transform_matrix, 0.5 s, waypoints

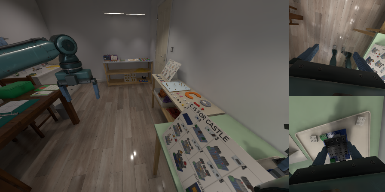R 198 -637 126, 0 0 -100, -6 -100 0, 63. L 533 184 345, 0 0 -100, 0 -100 0, 110. Base. Camera 118 -17 570, 85 -16 -51, -19 -98 0
right matrix: 0.998 -0.061 0.001 0.198 -0.061 -0.998 -0.005 -0.637 0.002 0.005 -1.000 0.126; gripper: 0.063
left matrix: 1.000 0.000 0.000 0.533 0.000 -1.000 0.000 0.184 0.000 0.000 -1.000 0.345; gripper: 0.110
base: 0.000 0.000 0.000

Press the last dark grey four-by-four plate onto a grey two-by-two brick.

right matrix: 0.998 -0.061 0.002 0.198 -0.061 -0.998 -0.009 -0.639 0.002 0.009 -1.000 0.118; gripper: 0.053
left matrix: 1.000 0.000 0.000 0.533 0.000 -1.000 0.000 0.184 0.000 0.000 -1.000 0.344
base: -0.001 0.000 0.000
